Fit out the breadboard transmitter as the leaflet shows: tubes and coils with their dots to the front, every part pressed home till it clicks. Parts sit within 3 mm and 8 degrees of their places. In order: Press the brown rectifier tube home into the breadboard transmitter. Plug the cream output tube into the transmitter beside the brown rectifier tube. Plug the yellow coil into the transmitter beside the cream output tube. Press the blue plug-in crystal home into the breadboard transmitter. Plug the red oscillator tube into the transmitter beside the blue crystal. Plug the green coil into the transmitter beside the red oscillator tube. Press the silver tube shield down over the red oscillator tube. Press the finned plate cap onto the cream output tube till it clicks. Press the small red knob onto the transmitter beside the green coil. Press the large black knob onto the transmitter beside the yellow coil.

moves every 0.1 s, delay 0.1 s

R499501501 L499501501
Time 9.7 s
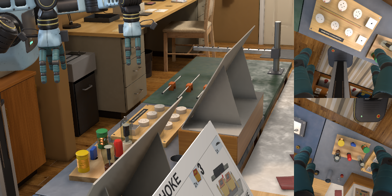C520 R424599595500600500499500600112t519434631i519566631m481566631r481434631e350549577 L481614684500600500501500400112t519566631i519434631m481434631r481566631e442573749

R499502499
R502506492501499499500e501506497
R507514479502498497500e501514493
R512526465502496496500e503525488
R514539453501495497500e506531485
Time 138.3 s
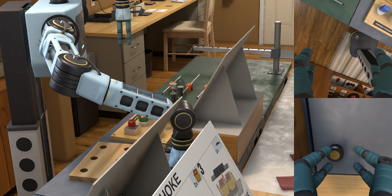C520 R516672538499600501537499593042t519471631i519530631m481529631r481471631e443587549 L469614758500600500502500400112t519566631i519434631m481434631r481566631e400575798

hold
hold
R498500502499500500500
hold
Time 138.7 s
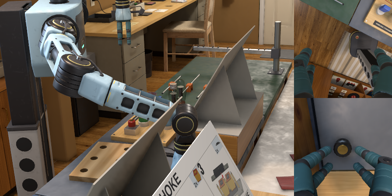C520 R517672535500600501540499592042t519471631i519530631m481529631r481471631e443587550 L469614758500600500502500400112t519566631i519434631m481434631r481566631e400575798

hold
R495505503
R493511504
R491518504
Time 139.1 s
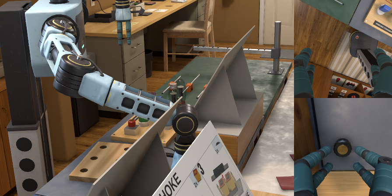C520 R516673535500600500539500592042t519471631i519530631m481529631r481471631e443587550 L469614758500600500502500400112t519566631i519434631m481434631r481566631e400575798

R492521503
R494520503
R496515502
R497509502
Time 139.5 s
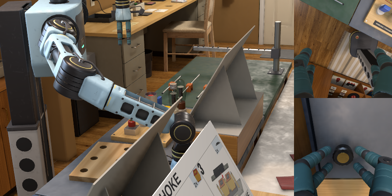C520 R515680536500600500539500592042t519471631i519530631m481529631r481471631e444589550 L469614758500600500502500400112t519566631i519434631m481434631r481566631e400575798

hold
hold
hold
hold
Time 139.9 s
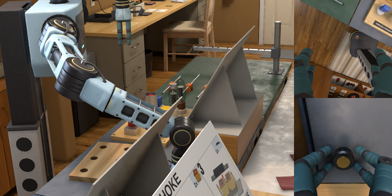C520 R515681536500600500539500592042t519471631i519530631m481529631r481471631e445590551 L469614758500600500502500400112t519566631i519434631m481434631r481566631e400575798

hold
hold
R498499502
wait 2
R498499502t499512500i500488500m500488500r500512500
hold
Rt500513500i500488500m500488500r500512500
Rt500500499i500495500m500500499r500506500
Rt500504498i500495498m500494498r500505498
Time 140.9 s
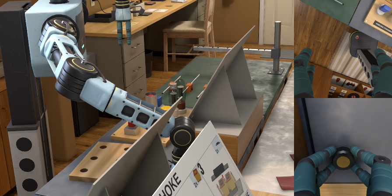C520 R515681536500600500539500592024t519481632i519521632m481522632r481480632e445590551 L469614758500600500502500400112t519566631i519434631m481434631r481566631e400575798

Rt500509496i500488495m500486495r500512495
Rt500514495i500481492m500478492r500519492
Rr500519492
R498495502i500482493
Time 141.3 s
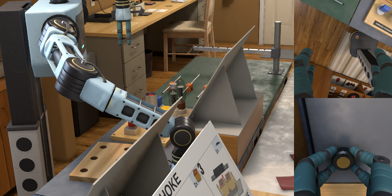C520 R515681536500600500539500592020t519483630i519519630m481519631r481482631e445590551 L469614758500600500502500400112t519566631i519434631m481434631r481566631e400575798

R497487504
R496480512500498500500
R494475527500494500500
R492475543500490500500
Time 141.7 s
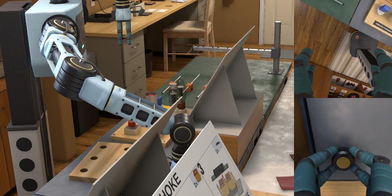C520 R515678537500600500539500592019t519483630i519519630m481519631r481482631e442587549 L469614758500600500502500400112t519566631i519434631m481434631r481566631e400575798

R491477558500487500500
R489482568500485500500
R488486573500484501500
R487488574500484501500
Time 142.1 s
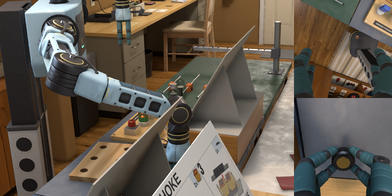C520 R512670555500600500525500597019t519483630i519519630m481519631r481482630e439585548 L469614758500600500502500400112t519566631i519434631m481434631r481566631e400575798

R487489575500484501500
R487490575501484500500
R487490575501484500500
R487490575501484500500e528507510
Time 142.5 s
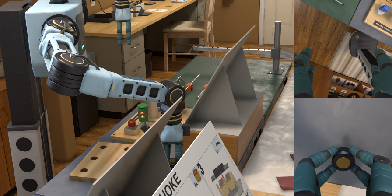C520 R509667578500600499508501600019t519483630i519519630m481519631r481482630e441586549 L469614758500600500502500400112t519566631i519434631m481434631r481566631e400575798

R488490575500484501500
R488490575500483501500
R488490575500483501500
R487490575501484500500
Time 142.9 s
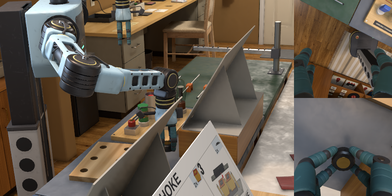C520 R505663602500600499490501599019t519483630i519519630m481519631r481482630e452589553 L469614758500600500502500400112t519566631i519434631m481434631r481566631e400576798

R487491574501484500500
R487491574501484500500
R487493575500484500500
R488496572500484500500e541510540
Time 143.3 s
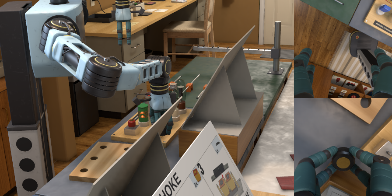C520 R501660626500600500472500596019t519483630i519519630m481519631r481482630e466593563 L469614758500600500502500400112t519566631i519434631m481434631r481566631e400576798

R489501565500486500500e535509539
R491506552501488500500
R493511536
R495512521501496500500
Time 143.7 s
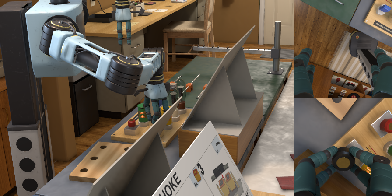C520 R499661645500600499457501590019t519483630i519519630m481519631r481482630e476597576 L469614758500600500502500400112t519566631i519434631m481434631r481566631e400576798

hold
R497505504500499500500
R498502502
hold
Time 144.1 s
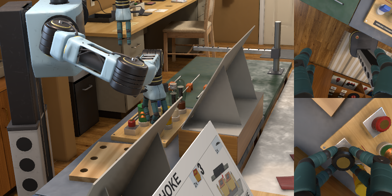C520 R498663649500600500455500589019t519483630i519519630m481519631r481482630e477598578 L469614758500600500502500400112t519566631i519434631m481434631r481566631e400576798

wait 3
R498501501
hold
hold
R498507501
R497512501501500499500
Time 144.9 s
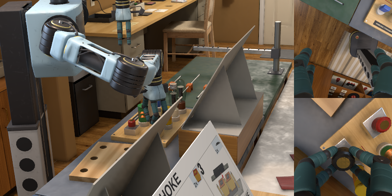C520 R498664649500600500455500589019t519483630i519519630m481519631r481482630e477598578 L469614758500600500502500400112t519566631i519434631m481434631r481566631e400576798

R497514501
R498513501t499510497i501482493m501481492r501518493
R499509501
Ri501483493m501481492r501518492
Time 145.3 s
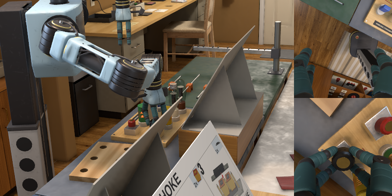C520 R498668649501600501455500589019t519483630i519518630m481519630r481482630e476600578 L469614758500600500502500400112t519566631i519434631m481434631r481566631e400576798

Ri501483494m501482493r501518493
Ri501483494m501482493r501518493
Ri501483494m501482493r501518493
Ri501483493m501482492r501518492
R498501501t499517493i501475488m501474487r501526487
R498503501t499519492i501472486m501471485r501529485
R498506501i501472486m501471485r501529485
